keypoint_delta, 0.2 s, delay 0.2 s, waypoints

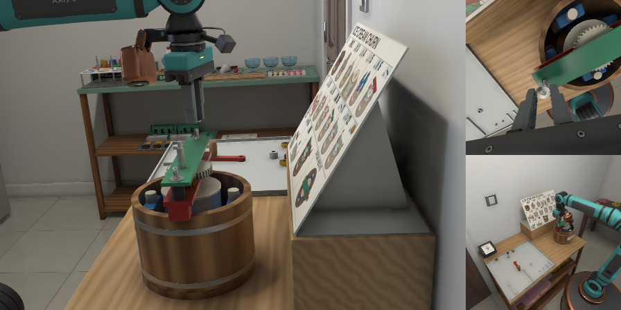R -86 225 918, 0 100 1, -37 1 -93, 20. Camera 1284, -2 32 95, 100 7 0

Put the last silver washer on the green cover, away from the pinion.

R500509496492500481506499519
